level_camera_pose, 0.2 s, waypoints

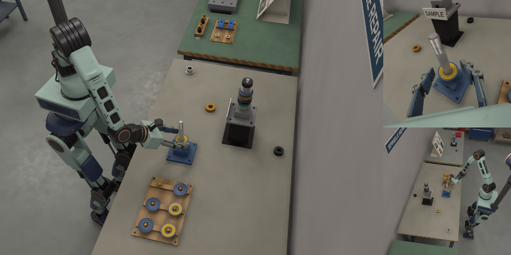R -48 1094 853, 71 60 37, 47 -1 -88, 72. Base. Camera 2061, 0 77 64, 100 0 0
R488773463571560537547499412072 B500500500

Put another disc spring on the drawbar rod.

R487773463
